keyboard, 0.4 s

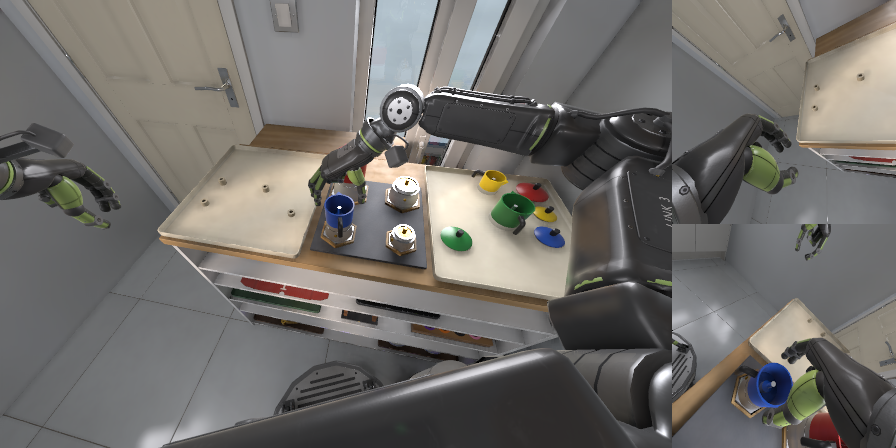R 8 360 372, 1 100 0, -100 1 3, 84, tips 15 -3 124, 24 96 126, 6 96 125, -10 40 66, -22 39 59. L -413 297 270, 1 100 1, 36 1 -93, 31, tips 16 -24 124, 23 -69 125, 6 -70 125, -10 -40 66, -21 -39 59. Base. Camera 502, 0 77 64, 100 0 0

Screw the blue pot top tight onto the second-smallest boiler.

R> a1 f9 s1 k1 q31 j1 L> a1 x1
